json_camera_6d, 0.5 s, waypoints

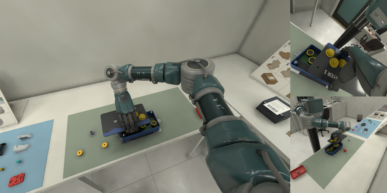R -67 100 596, 4 72 69, 36 63 -69, 96, tips 15 -18 119, 21 114 119, 4 112 121, -12 113 119, -28 105 101. Base. Head -20 46. Camera 608, 0 -69 -72
{"arm": {"position": [-0.067, 0.100, 0.596], "rotation": [0.932, -0.274, 0.236, 0.360, 0.633, -0.685], "gripper": 0.096, "thumb": [0.015, -0.018, 0.119], "index": [0.021, 0.114, 0.119], "middle": [0.004, 0.112, 0.121], "ring": [-0.012, 0.113, 0.119], "little": [-0.028, 0.105, 0.101]}, "base": [0.000, 0.000, 0.000], "head": [-0.351, 0.799]}

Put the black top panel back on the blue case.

{"arm": {"position": [-0.008, 0.092, 0.618], "rotation": [0.932, -0.277, 0.234, 0.360, 0.632, -0.687], "gripper": 0.096, "thumb": [0.012, 0.001, 0.123], "index": [0.020, 0.093, 0.125], "middle": [0.005, 0.105, 0.123], "ring": [-0.011, 0.106, 0.121], "little": [-0.028, 0.106, 0.101]}, "base": [0.000, 0.000, 0.000], "head": [-0.352, 0.799]}
